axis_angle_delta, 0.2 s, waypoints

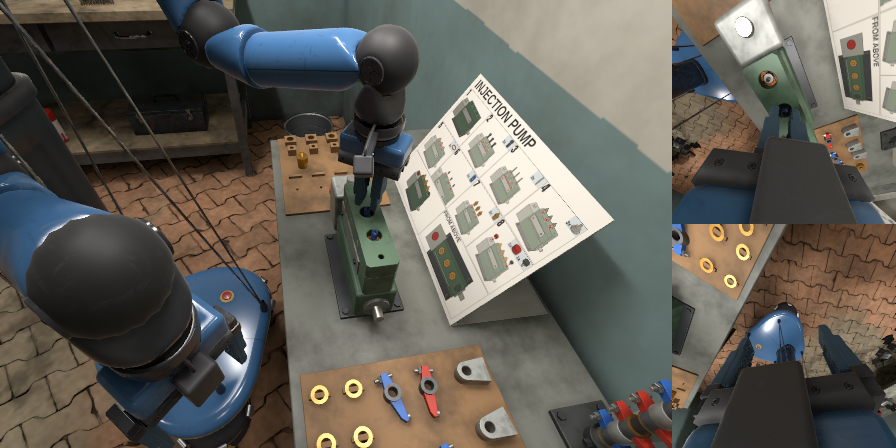R 333 -360 182, 0 0 -100, -50 -87 0, 94. L 514 -48 190, 0 0 -100, 92 -39 0, 16. Base. Camera 476 -474 590, -2 67 -74, 100 7 3

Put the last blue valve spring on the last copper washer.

right position: 0.0 0.0 0.0
left position: -0.3 2.8 0.6; rotation: 0.00 0.00 -1.00 3.9; gripper: 1.9
base: 0.0 0.0 0.0
